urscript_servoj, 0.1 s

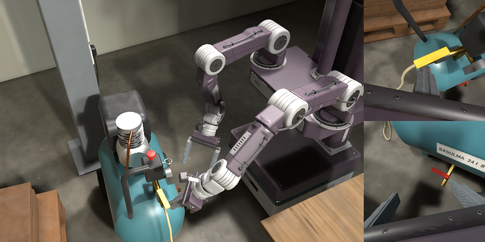R joints -4 84 112 155 53 -11, 447 -72 243, 52 38 -77, 60 -80 1, 110. L joints 12 67 58 48 41 95, 673 190 457, 47 -40 -79, -64 -77 1, 0. Torso joints 232. Camera 924 842 1503, -30 -66 -69, -90 43 -3
servoj([-0.0680, 1.4640, 1.9480, 2.7028, 0.9318, -0.1897]) # right
rq_move(0) # right
servoj([0.2141, 1.1712, 1.0038, 0.8401, 0.7155, 1.6520]) # left
rq_move(255) # left
set_torso([0.232])

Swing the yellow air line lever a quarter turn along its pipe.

servoj([-0.0689, 1.4638, 1.9466, 2.7023, 0.9303, -0.1878]) # right
servoj([0.2054, 1.2179, 0.9079, 0.8076, 0.7269, 1.7072]) # left
